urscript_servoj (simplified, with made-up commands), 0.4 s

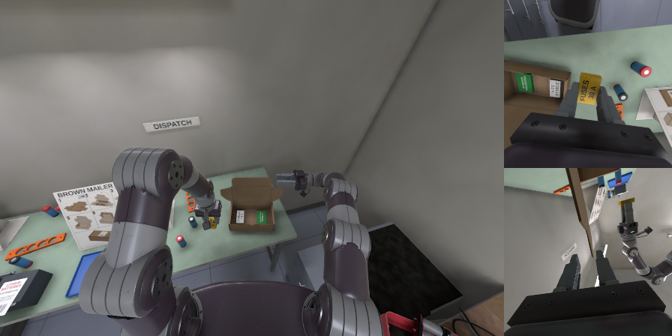R joints 18 80 1 53 -102 -102 48, 576 -128 241, 1 100 0, -100 1 6, 31. L joints -3 13 32 109 -2 24 6, 393 174 182, 4 1 -100, -1 100 1, 35. Torso joints 787. Base. Camera 26 0 847, 72 0 -69, 1 -100 0
right: servoj([0.3062, 1.4004, 0.0192, 0.9206, -1.7814, -1.7815, 0.8326])
right: rq_move(170)
left: servoj([-0.0552, 0.2236, 0.5511, 1.9080, -0.0377, 0.4184, 0.0984])
left: rq_move(159)
set_torso([0.787])
set_base([0.000, 0.000, 0.0000])

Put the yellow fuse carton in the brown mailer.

left: servoj([-0.1174, 0.2329, 0.5418, 1.8900, -0.0194, 0.4352, 0.1328])
left: rq_move(165)
set_base([0.000, 0.000, 0.0004])
